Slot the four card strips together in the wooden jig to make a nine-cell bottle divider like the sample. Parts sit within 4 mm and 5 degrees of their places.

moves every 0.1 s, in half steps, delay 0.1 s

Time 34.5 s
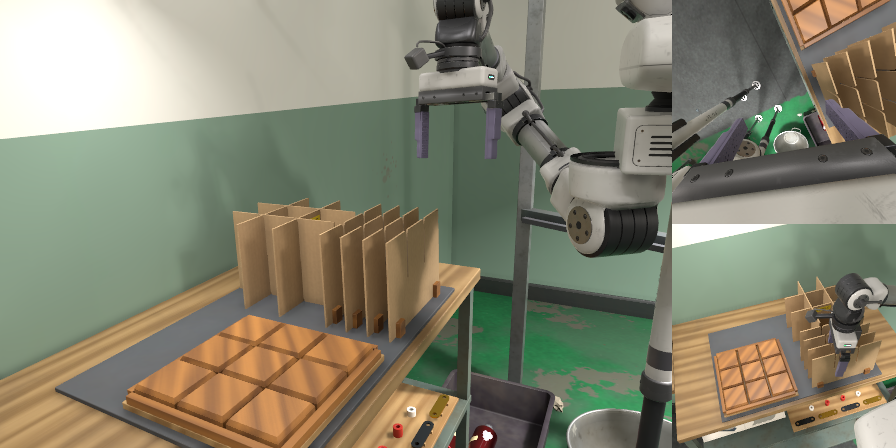C515 R544530446496599489427505568110e588513521

hold
B496502495
B485508483
B471516467
B458523453
B451528444
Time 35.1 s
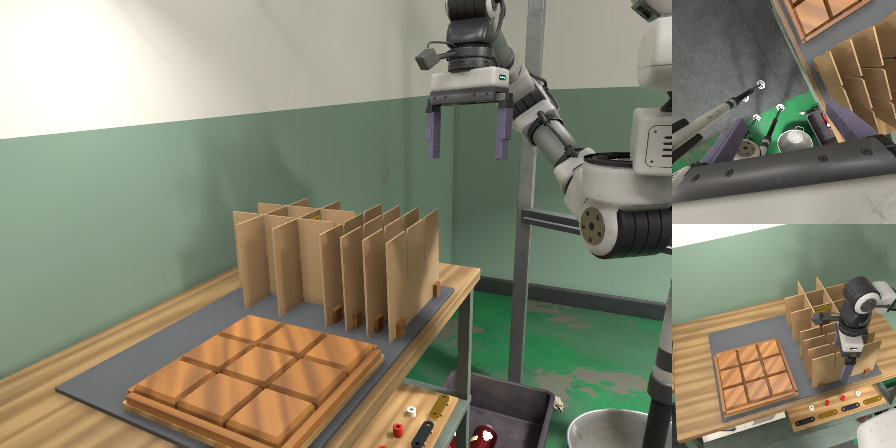C515 R550530446496599489431505573110e596513519

B449529442
B454527446
B463521457
B476513472
hold
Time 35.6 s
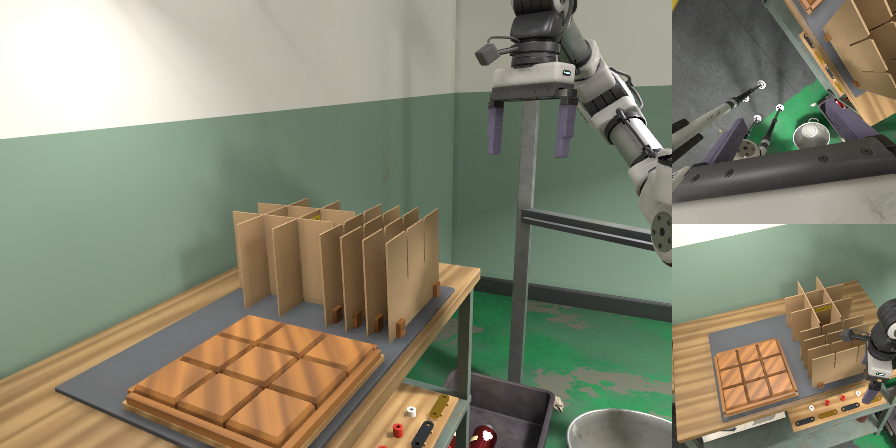C515 R572530443494599491446504584110e630513507

hold
hold
hold
hold
hold
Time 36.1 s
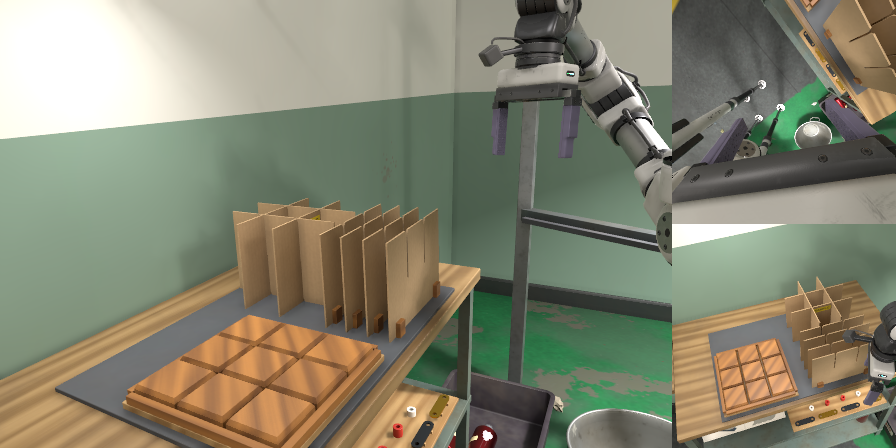C515 R572530443494599491446505584110e634513505

hold
R487506513500504502493
R469512527499506506478
R447522547500508510500
R431530558503506512467
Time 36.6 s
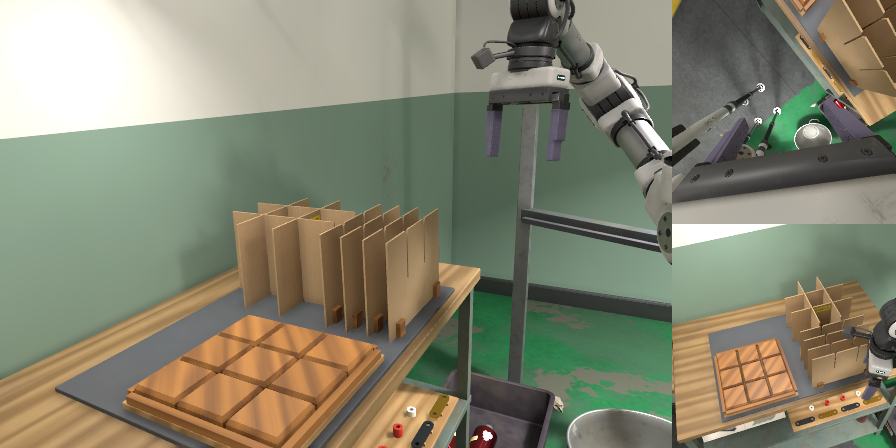C515 R568532447491599490448504586098e634514506

R420534565504502509500
R414534566504496507479
R415534568504490507500
R415534568501484506480
R417534568499480504500
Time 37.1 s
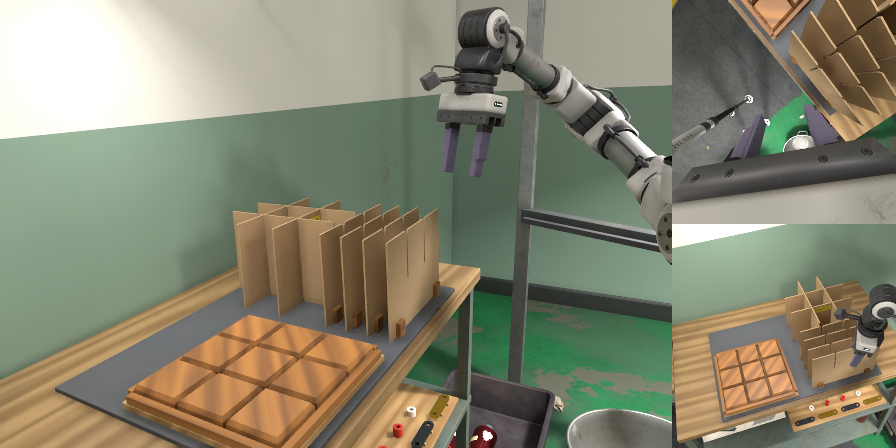C515 R548540463485598492446498584048e628521509

R419534567495476505489
R421534569491474506500e470524504
R424532572487472507500e470522503
R428530575485472507500e464532504
R429532577483472508500e454544504
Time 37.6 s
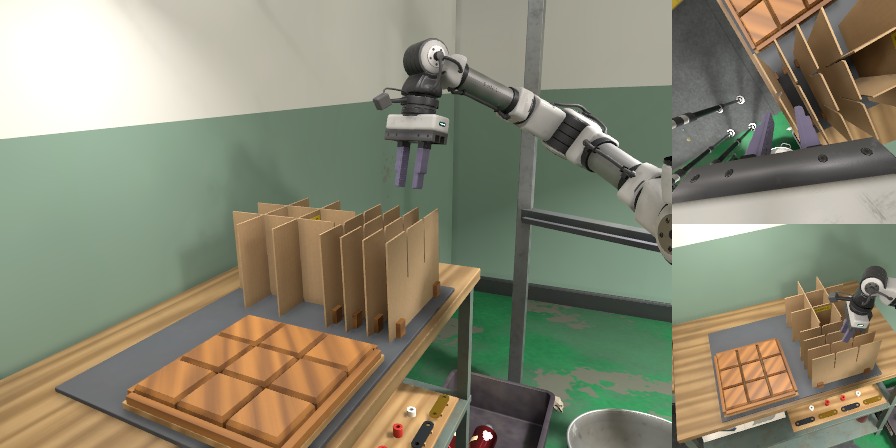C515 R528549480484597481429502570030e618529511

R431534579484472510500e456524497
R435532578486474511500e462520494
R442528572488480513500
R450524562490484512500
R463520547496488509500
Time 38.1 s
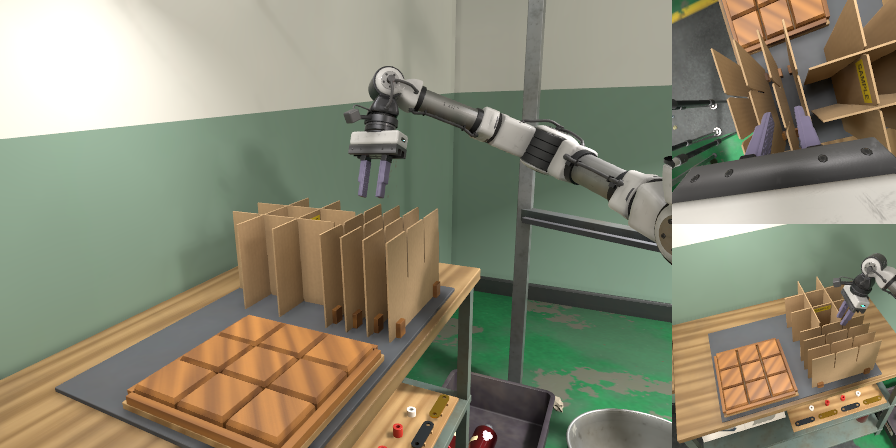C515 R512557498482592465416504553030e607537511

R476512532497492507500
R487504515
hold
hold
hold
R494514491
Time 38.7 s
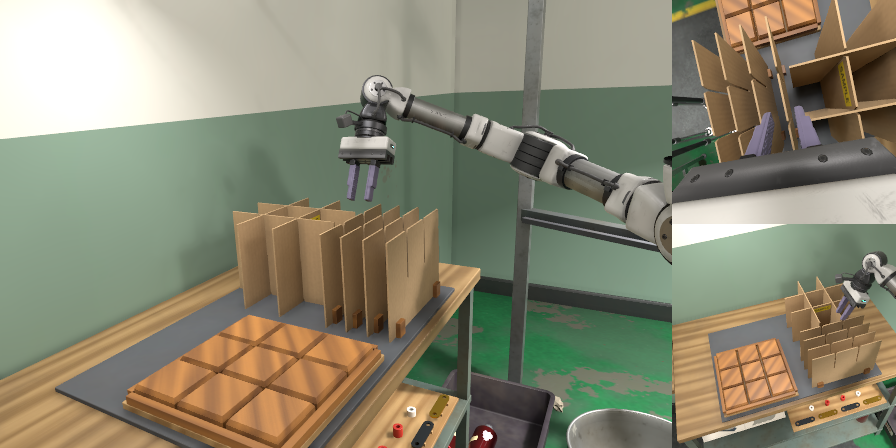C515 R507559504481591462413502549030e601539509

R488532482
R484548475502498500500
R486556474
R486558474
R487558476
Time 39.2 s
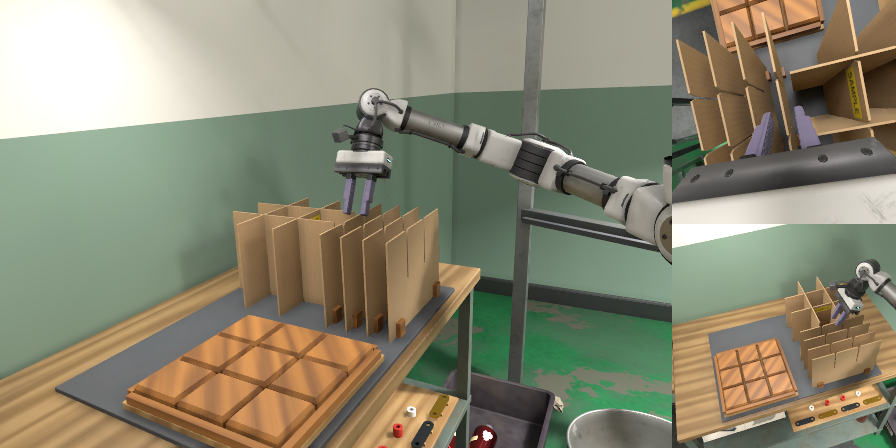C515 R504567499481591463412502548030e601544510

R490546482
R493534487
R496516493
hold
R500500500
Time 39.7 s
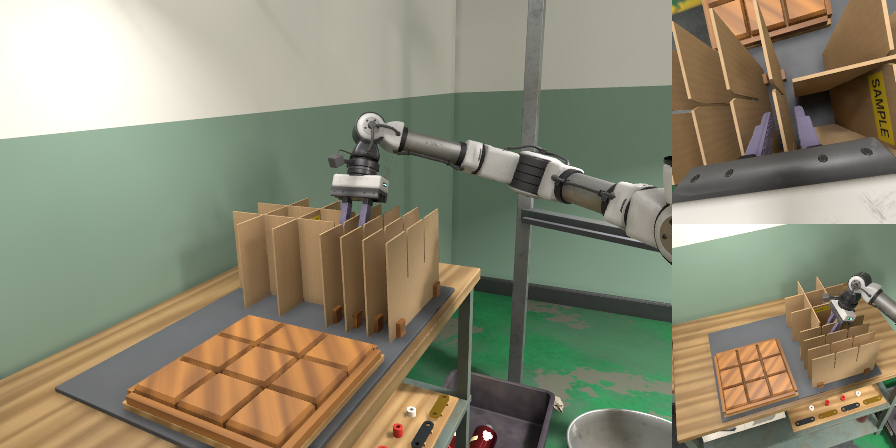C515 R502578495481591463412502548030e601549511

hold
hold
hold
R500500500500500500470
hold
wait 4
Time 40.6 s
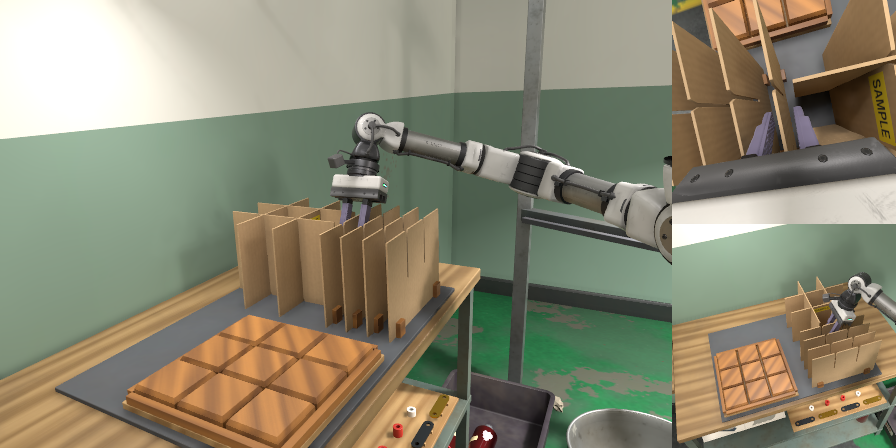C515 R502578495481591463412502548021e601549511

hold
hold
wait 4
R498500502
hold
hold
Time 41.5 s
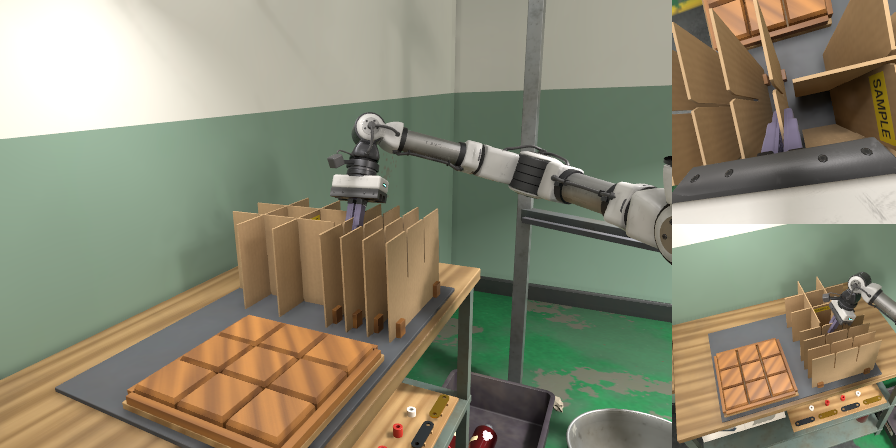C515 R502578495482591462412502548003e600549511

R498500500
hold
R498496500
R498480500
R497460497
R491446486
R482446467
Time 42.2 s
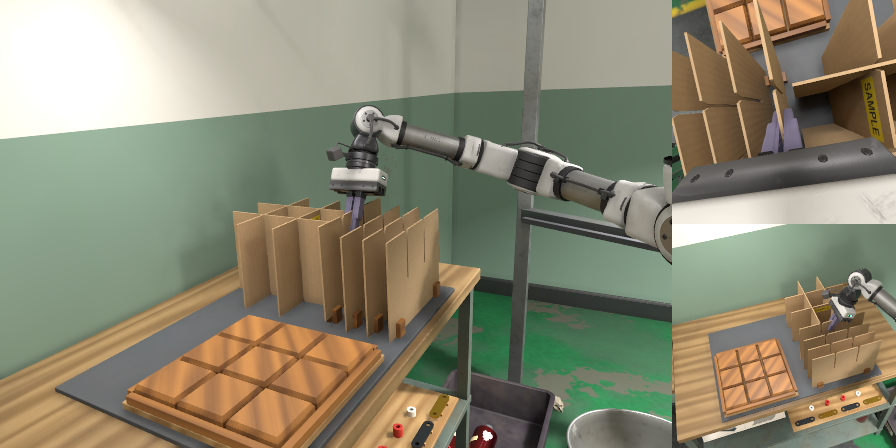C515 R502573495482591462413502548003e599547510

R466462440500500502500
R453478416
R444492402
R443498400
R443500400
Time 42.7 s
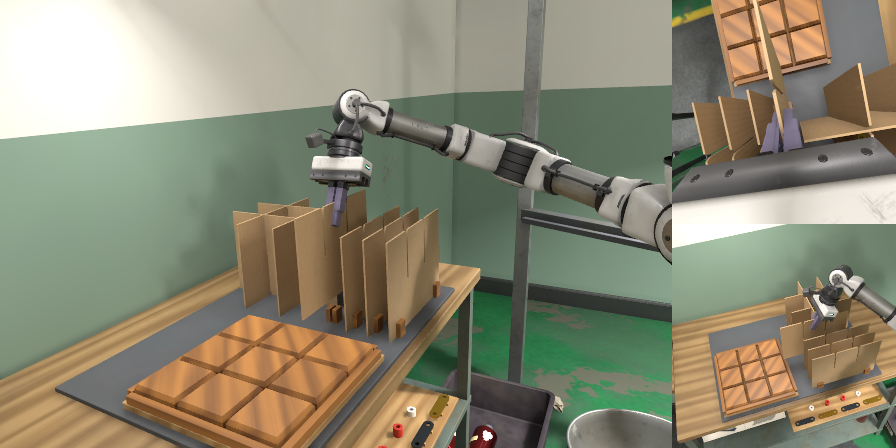C515 R492565476481591463412502548003e590542505

R442500402
R438500403
R436500406
R431500409
R426500414
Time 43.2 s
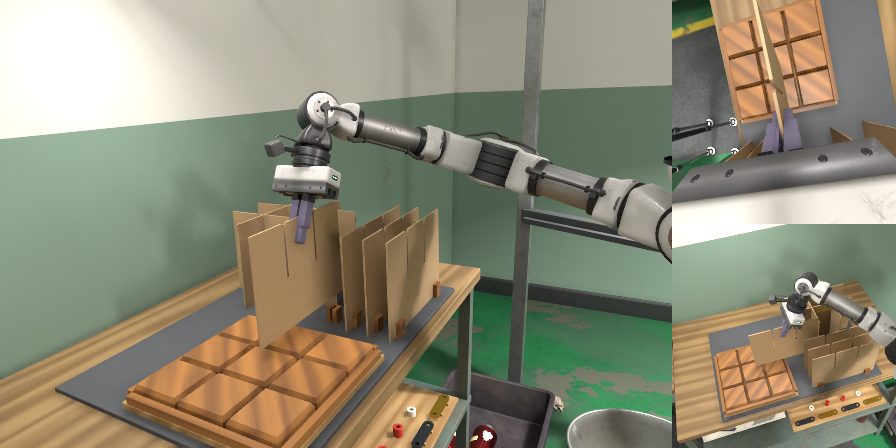C515 R476566451481591463412502548003e574540493

R420500417498500500500
R419500422
R425500428
R435500438500502500500
R453500455
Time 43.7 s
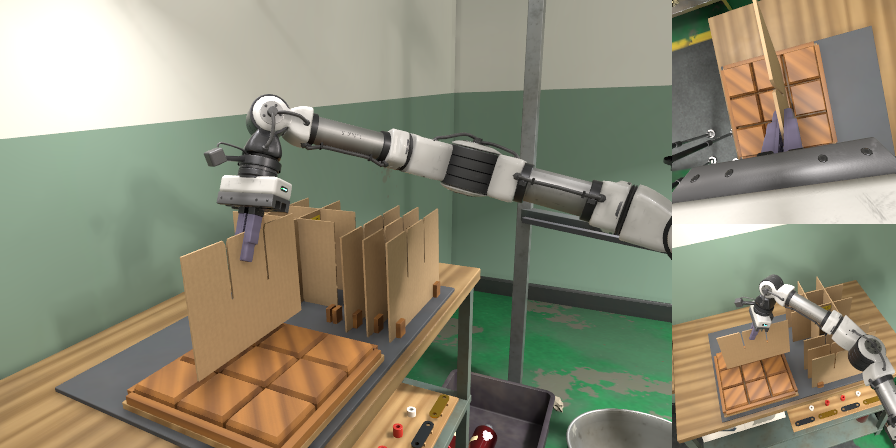C515 R457566431482591462412503548003e556538470

R469500472500500500500
R485500487
hold
hold
hold
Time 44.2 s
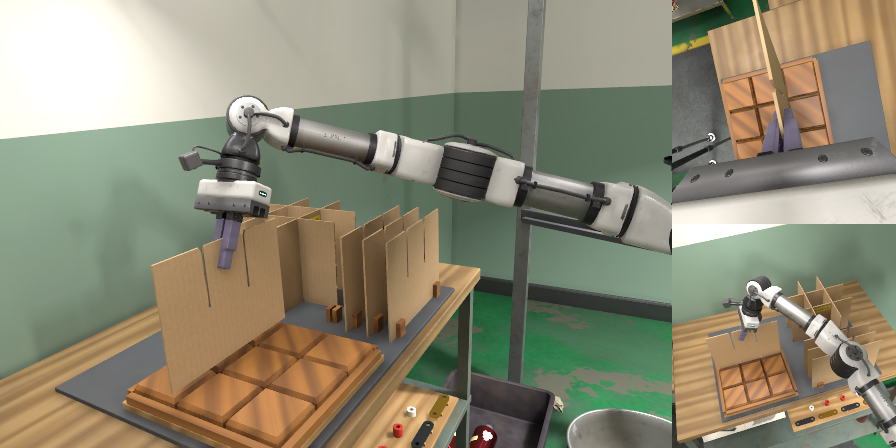C515 R452566426482591462413503548003e550536455

R498508502
R498518502500500498500
R498524502
R500524500500500498500
R500524500
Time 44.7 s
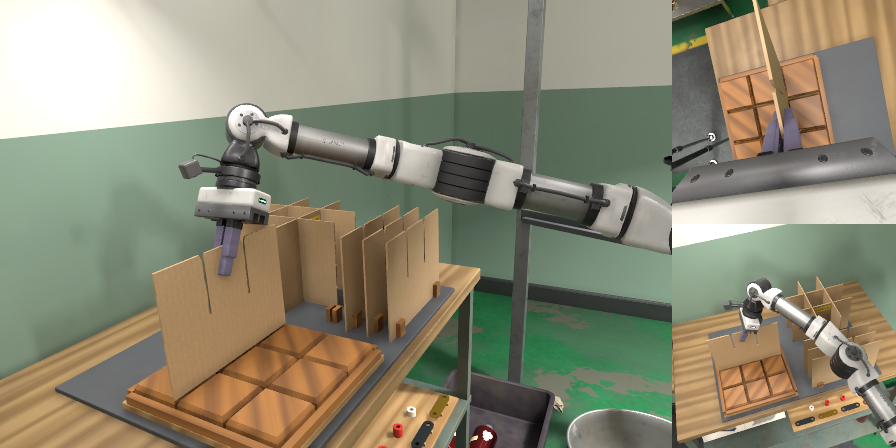C515 R451569426483591462413504548003e549538456

R498524502
R498522502500500498500
R498518500
R498510498
R500504500
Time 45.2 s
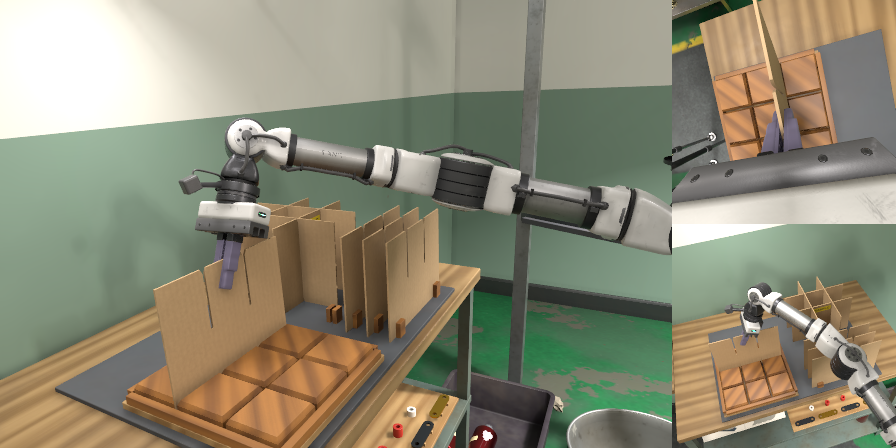C515 R451575426484591461413505548003e549541457

hold
hold
R500500500500500500527
hold
hold
hold
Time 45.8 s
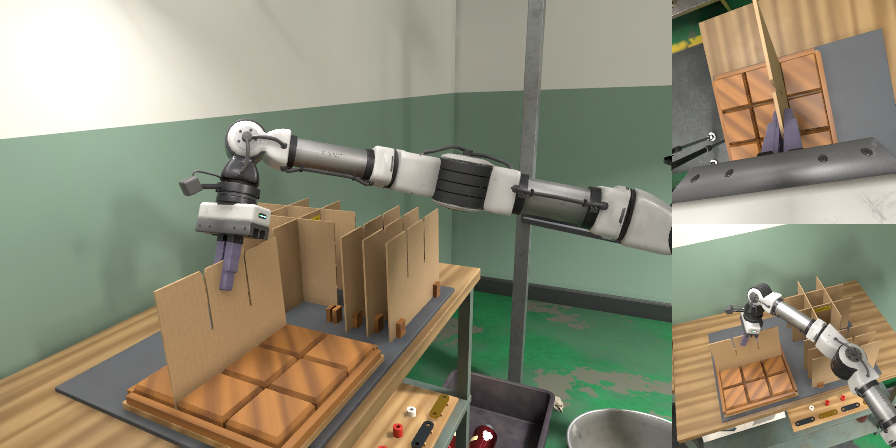C515 R451575426484591461413505548008e549541457

hold
hold
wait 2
R502482508
R508460517
R512434526
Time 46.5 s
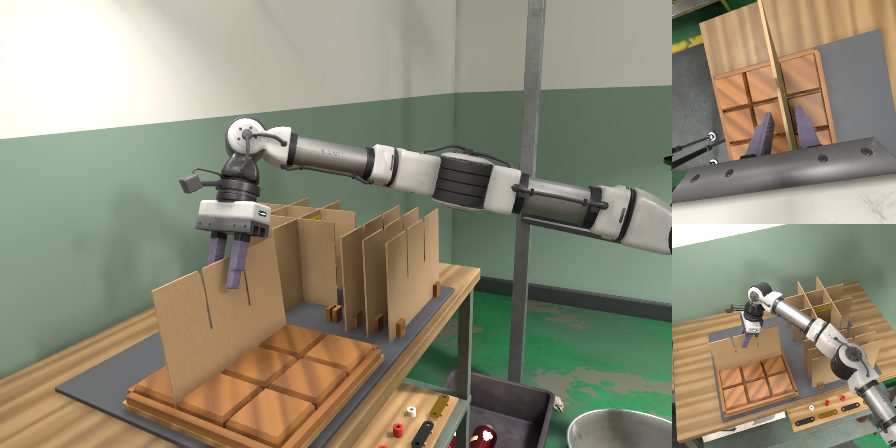C515 R452573427484591461413505549030e549541457

R518424535500500502500
R529426547501502506500
R544440562502504510500
R563460574
R574478578502500500500
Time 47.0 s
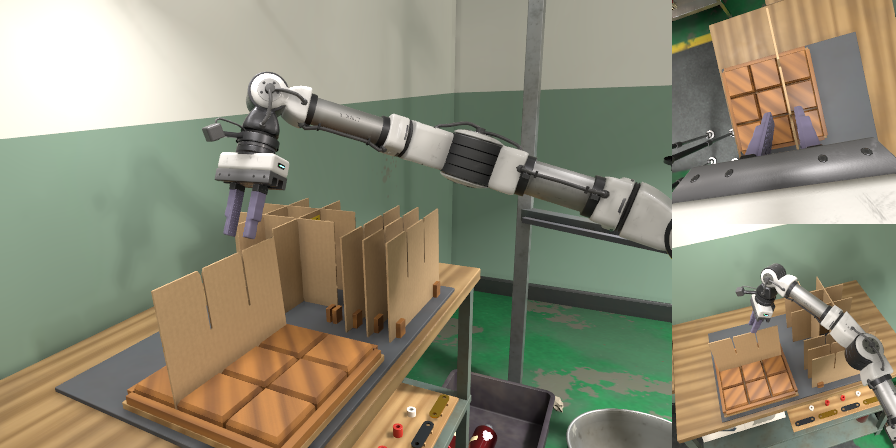C515 R459556439479590463413500550030e555533466

R579488579
R579494579501498496500
R581500580501498496500
R581504580
R581506580
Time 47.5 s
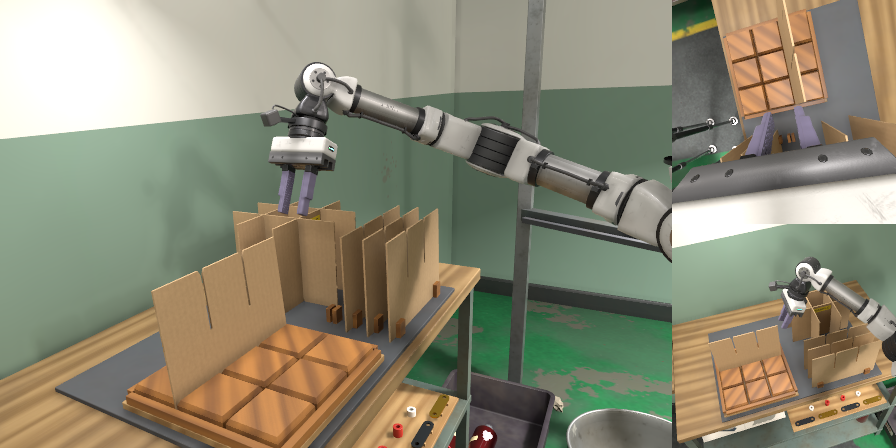C515 R479554459481591464413501549030e572533489

R581508580
R579510579
R579514579502500500500
R579516579
R578518577
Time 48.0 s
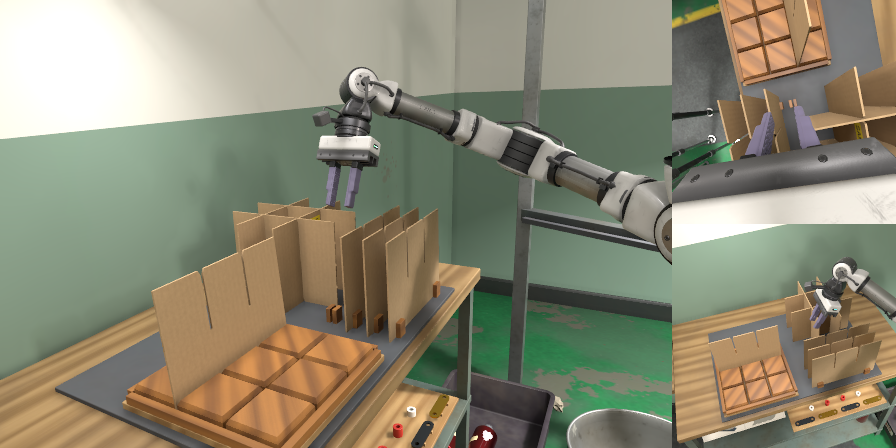C515 R499556480481592465413501550030e592536505

R571518570
R560520560502500498500
R545514545501498496500
R531510528
R515506513
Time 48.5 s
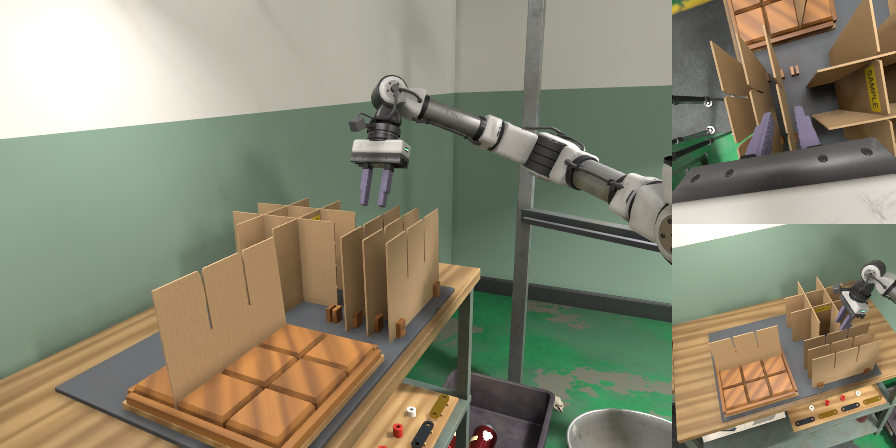C515 R514560495482592465413502549030e608541512

hold
hold
hold
R497514495
R494530489
R490546484
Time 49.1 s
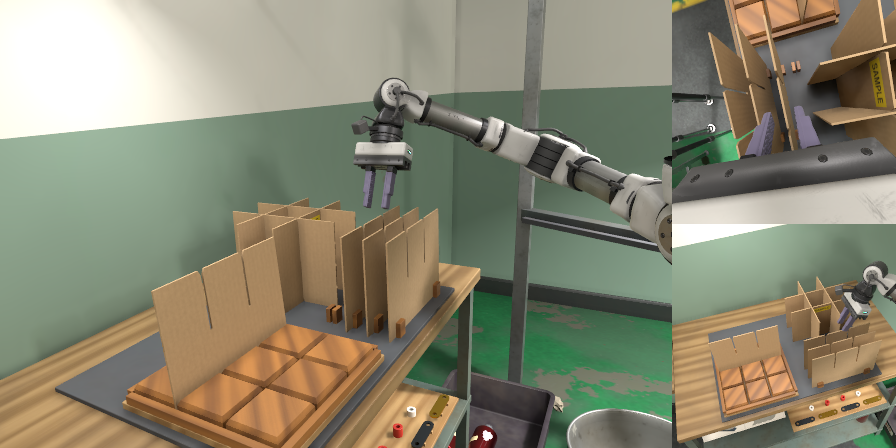C515 R515563495483592465413502549030e610542513

R488550482
R488552482
R490550482
R493542485
R495528489
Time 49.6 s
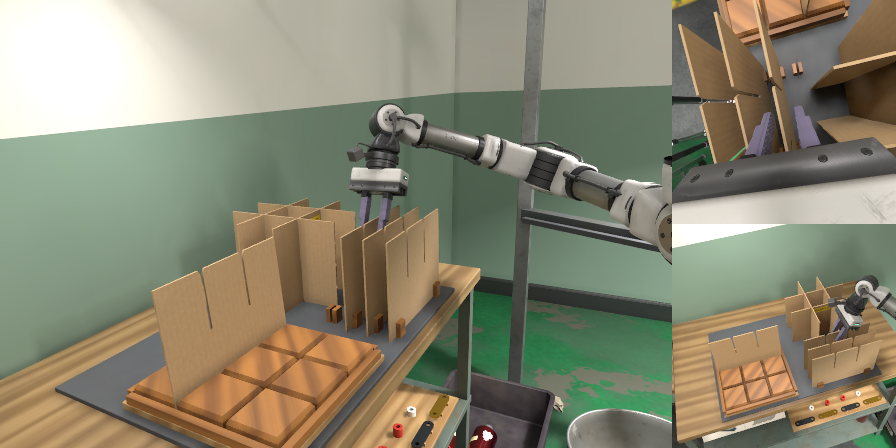C515 R512575491483592465413502549030e609548514

R497514495
hold
hold
hold
R500500500500500500470
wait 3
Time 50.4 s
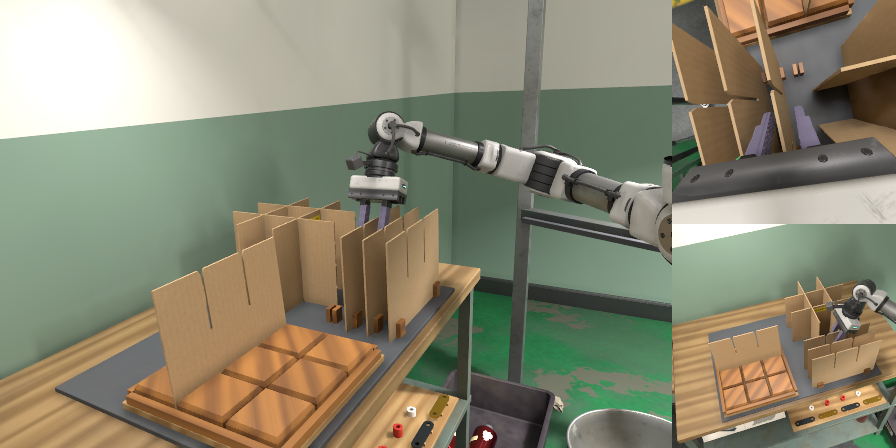C515 R512578490482592465413502549030e609550514

hold
hold
hold
hold
R500480500
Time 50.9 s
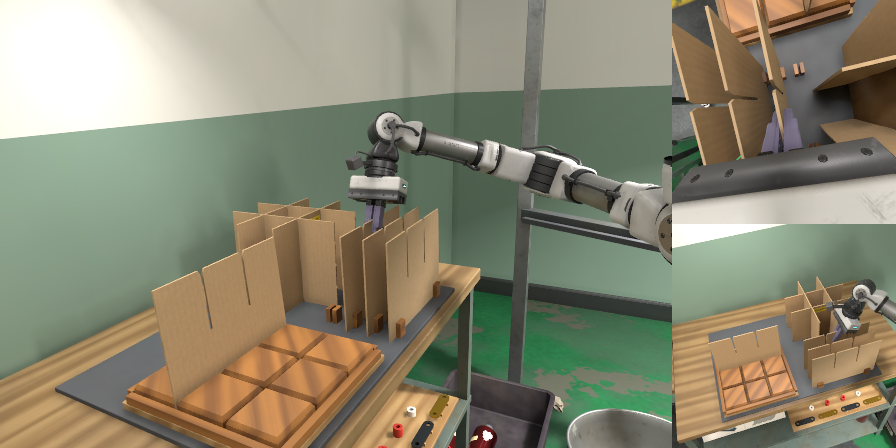C515 R512578490483592465413503548003e609550514

R498460498
R491444486
R483446469
R466460440
R453478418
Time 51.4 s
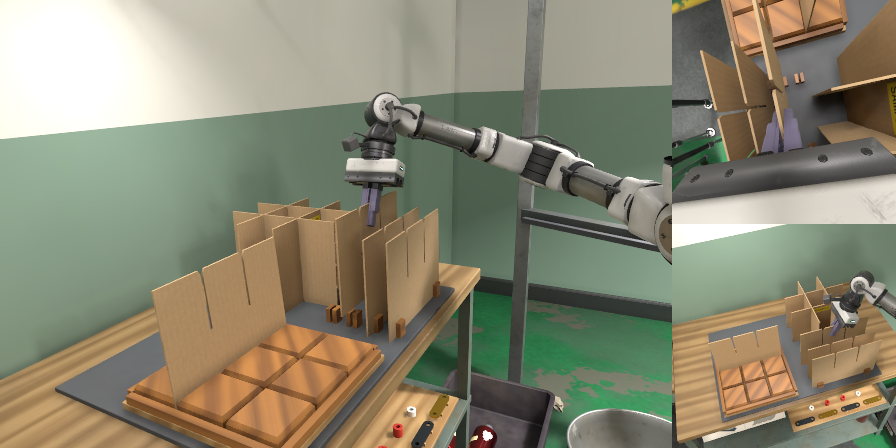C515 R510567486483592465413502549003e606545512

R446492403
R446498401
R446500401500500500500
R443500400
R443500400
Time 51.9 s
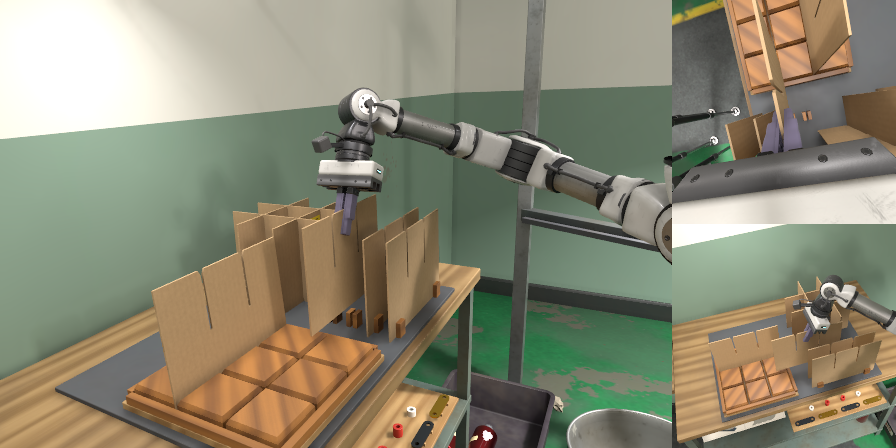C515 R497566461483592465413502549003e592541505

R444500402
R446500401
R446500401498500500500
R446500401
R446500403
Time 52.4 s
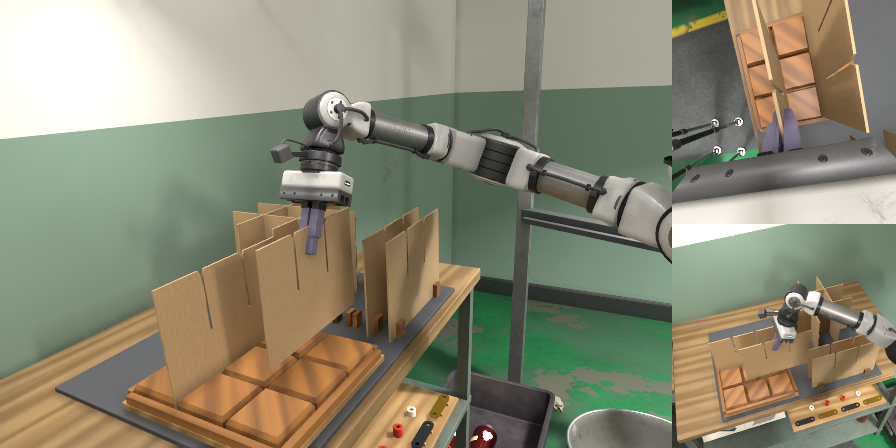C515 R483566436483592465413503549003e574538493

R450500411500500500500
R456500422
R467498444
R480500464
R490500484
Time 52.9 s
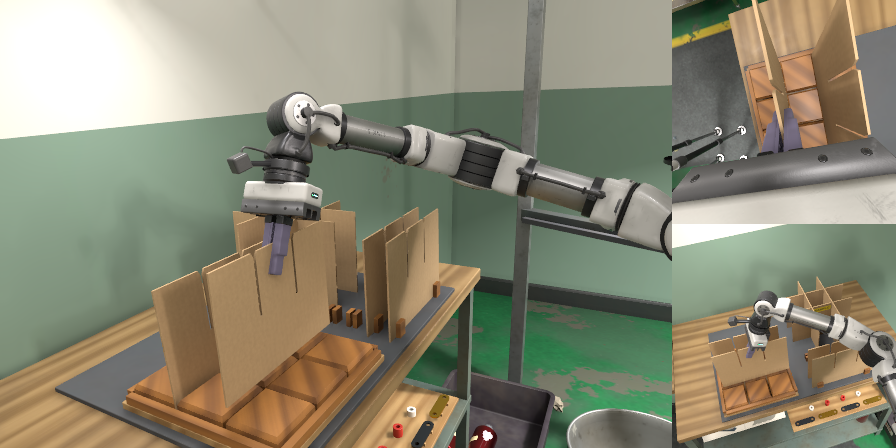C515 R472566417484592465413503548003e561536477

hold
hold
hold
R502510500
R502518502498500498500
R502524502
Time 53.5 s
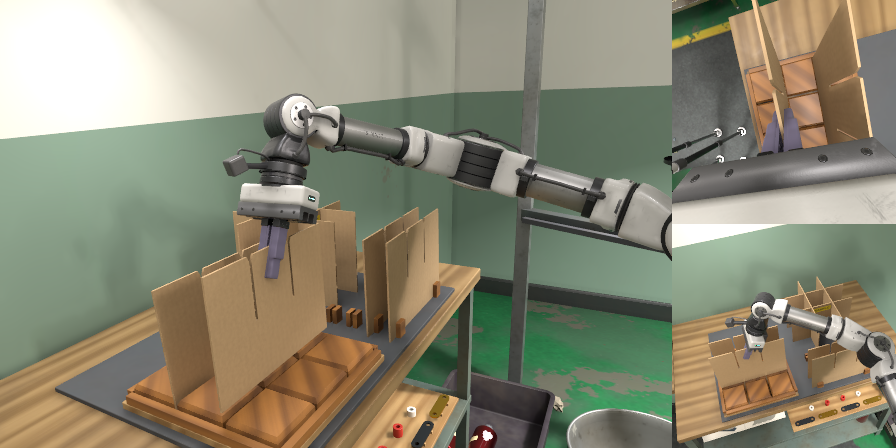C515 R472567415484592465413503549003e559536475

R500524500
R500524500
R498524500500500498500
R498522502
R498518500
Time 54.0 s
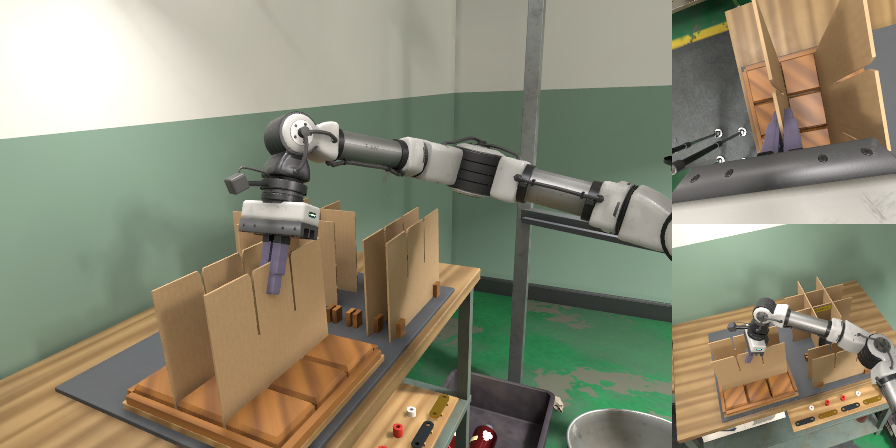C515 R471573415485592463413505548003e560540477

R500510500
R500504500
hold
hold
R500500500500500500527
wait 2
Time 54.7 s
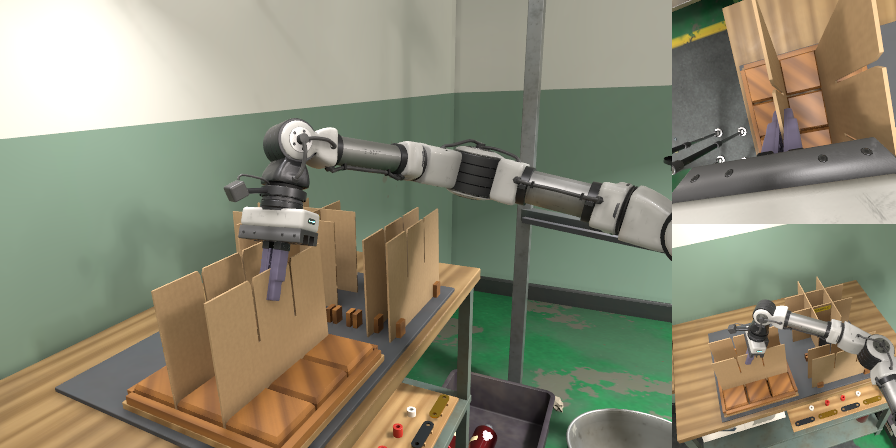C515 R471575415485592464413505548003e559541477

hold
hold
hold
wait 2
R504480509
R508456519
